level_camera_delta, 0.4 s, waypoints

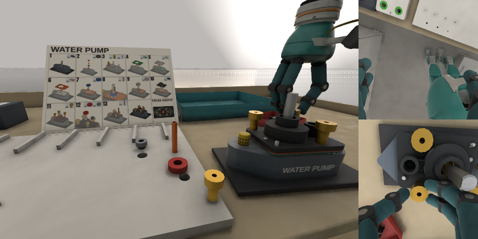R 237 74 305, 0 100 0, -98 0 -20, 21, tips 0 -21 145, 12 17 147, -12 18 147. L -355 -209 -18, 0 100 0, 88 0 48, 126, tips 0 75 145, 12 -74 147, -12 -74 147. Base. Head -29 18. Camera 189, 0 31 95, 100 0 0

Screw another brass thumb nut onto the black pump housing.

R500500499499525499481t500515495i500490495m500490496 L500500500 B500500500 E501499
